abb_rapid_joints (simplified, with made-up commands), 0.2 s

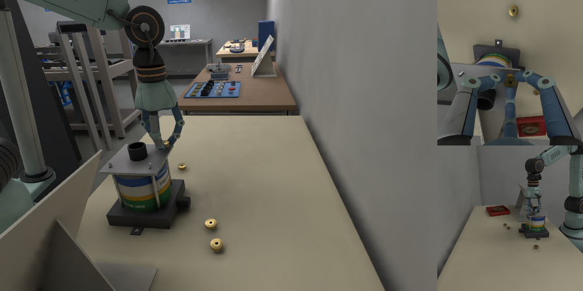R joints -16 -6 112 -3 65 47, 342 96 166, -1 0 -100, 87 -49 -1, 19, tips 0 -17 145, 16 8 146, -15 9 145. Torso joints 168. Base. Camera 500 -430 431, -4 88 -47, 100 2 -5
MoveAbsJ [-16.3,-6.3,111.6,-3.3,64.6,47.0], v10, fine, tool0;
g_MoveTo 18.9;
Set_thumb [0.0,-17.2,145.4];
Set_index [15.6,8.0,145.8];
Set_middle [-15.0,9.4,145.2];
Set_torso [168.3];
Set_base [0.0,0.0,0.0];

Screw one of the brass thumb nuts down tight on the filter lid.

MoveAbsJ [-16.4,-6.3,111.6,-3.4,64.5,76.7], v10, fine, tool0;
g_MoveTo 4.1;
Set_thumb [0.0,2.9,134.2];
Set_index [-12.2,-5.4,127.1];
Set_middle [9.4,-7.2,127.3];
Set_base [-0.1,-0.2,0.0];
